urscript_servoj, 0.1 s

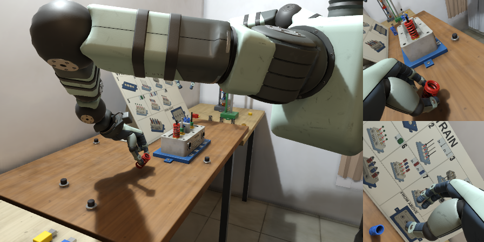R joints 120 23 46 69 31 -23 -59, 662 -151 191, 0 0 -100, 86 52 0, 34, tips 12 16 104, 20 63 105, 5 63 105, -8 34 55. L joints 107 58 49 98 31 -38 -91, 430 213 48, -39 -22 -90, -49 87 0, 11, tips 13 -23 104, 13 -55 105, 5 -37 60, -8 -34 53. Torso joints 716. Base. Camera -137 584 350, 72 -64 -27, -66 -75 3
servoj([2.0997, 0.3972, 0.8064, 1.1968, 0.5375, -0.4031, -1.0274]) # right
rq_move(147) # right
set_thumb([0.012, 0.016, 0.104]) # right
set_index([0.020, 0.063, 0.105]) # right
set_middle([0.005, 0.063, 0.105]) # right
set_ring([-0.008, 0.034, 0.055]) # right
servoj([1.8648, 1.0111, 0.8636, 1.7062, 0.5347, -0.6710, -1.5895]) # left
rq_move(222) # left
set_thumb([0.013, -0.023, 0.104]) # left
set_index([0.013, -0.055, 0.105]) # left
set_middle([0.005, -0.037, 0.060]) # left
set_ring([-0.008, -0.034, 0.053]) # left
set_torso([0.716])
set_base([0.000, 0.000, 0.0000])

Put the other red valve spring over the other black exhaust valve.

set_thumb([0.012, 0.017, 0.104]) # right
servoj([1.7979, 1.0309, 0.9044, 1.6395, 0.4880, -0.7237, -1.4559]) # left
rq_move(255) # left
set_thumb([0.013, -0.025, 0.104]) # left
set_index([0.013, -0.052, 0.105]) # left
set_ring([-0.008, -0.034, 0.054]) # left
set_base([0.000, 0.000, 0.0002])
